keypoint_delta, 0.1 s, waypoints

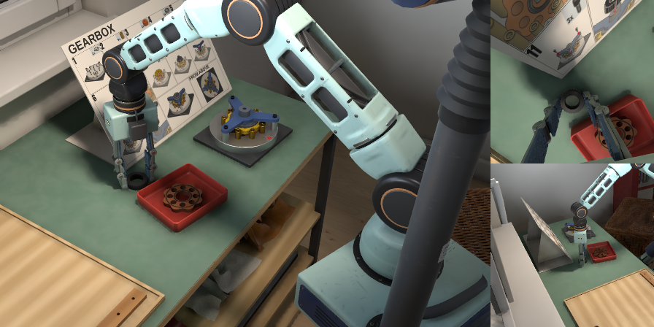R -205 878 1025, -1 100 -1, 89 1 46, 47. Base. Camera 903, 2 63 77, 100 -4 0

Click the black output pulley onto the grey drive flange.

R501471501508500505492500495 B500500500
